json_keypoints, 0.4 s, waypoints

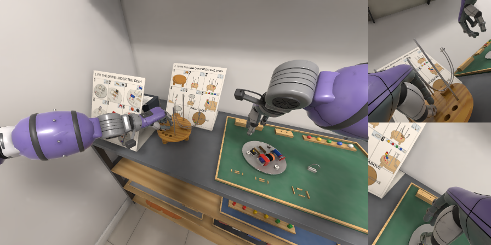R 505 -233 138, 0 1 -100, 88 -47 0, 21, tips 15 29 124, 24 65 125, 6 65 125, -10 40 66. L 588 64 81, 38 -45 -81, -52 63 -58, 0, tips 15 -39 124, 16 -56 125, 6 -43 74, -10 -40 66. Base. Head 0 39. Camera 185 0 425, 78 0 -63, 0 -100 0
{"right": {"points": [505.0, -233.8, 258.2, 487.4, -223.5, 138.3, 523.2, -242.6, 138.2], "thumb": [15.1, 29.2, 124.4], "index": [23.8, 64.6, 125.5], "middle": [6.1, 65.0, 125.2], "ring": [-9.8, 40.3, 65.7]}, "left": {"points": [543.1, 117.1, 178.4, 583.0, 69.8, 75.1, 593.3, 57.3, 86.7], "thumb": [15.1, -38.8, 123.6], "index": [16.1, -55.7, 125.2], "middle": [6.0, -43.5, 74.2], "ring": [-9.9, -39.8, 66.1]}, "base": [0.0, 0.0, 0.000], "head": [-0.001, 0.681]}

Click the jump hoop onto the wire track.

{"right": {"points": [462.2, -351.5, 233.3, 445.2, -340.0, 113.3, 479.6, -362.3, 113.3], "thumb": [15.2, 29.0, 124.4], "index": [23.8, 64.7, 125.5], "middle": [6.1, 65.3, 125.2], "ring": [-9.9, 40.3, 65.8]}, "left": {"points": [544.0, 117.2, 170.2, 578.7, 75.9, 61.5, 597.8, 53.0, 82.4], "thumb": [14.0, -19.1, 127.1], "index": [15.9, -55.5, 125.1], "middle": [5.9, -43.7, 74.0], "ring": [-9.9, -39.8, 66.2]}, "head": [0.001, 0.681]}
